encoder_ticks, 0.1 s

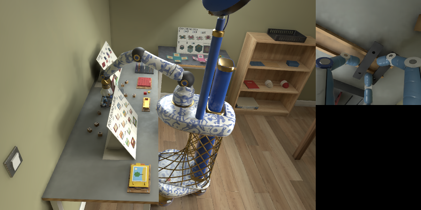R joints 5 64 -2 71 3 46 -18, 628 -58 12, -1 0 -100, 98 18 -1, 40, tips 0 -28 132, 24 14 132, -24 14 132. Torso joints 593. Base. Camera 67 1292 1060, 10 -80 -59, -98 -17 7
2101,2779,2023,2854,2083,2567,1839,40,0,-28,132,24,14,132,-24,14,132,593,0,0,2048

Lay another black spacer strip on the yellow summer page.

2101,2778,2023,2855,2083,2565,1839,36,0,-24,132,22,13,132,-22,13,132,593,0,0,2048
